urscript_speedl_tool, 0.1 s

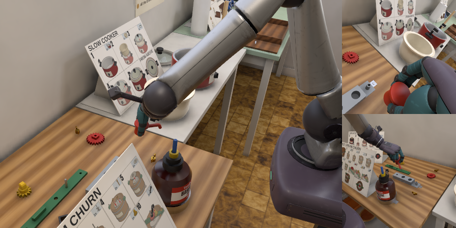R -42 578 776, -18 98 13, 4 -12 99, 22, tips 15 27 124, 24 64 126, 6 63 125, -10 43 56, -22 41 51. Base. Camera 795, 4 56 83, 100 -7 0

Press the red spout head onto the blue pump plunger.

speedl(in_tool([-0.078, -0.025, -0.068, 0.01, -0.16, 0.68]), a=5)
rq_move(235)
set_thumb([0.000, 0.000, 0.000])
set_index([0.000, 0.000, 0.000])
set_middle([0.000, 0.000, 0.000])
set_ring([0.000, 0.000, 0.000])
set_little([0.000, 0.000, 0.000])
set_base([0.000, 0.000, 0.00])
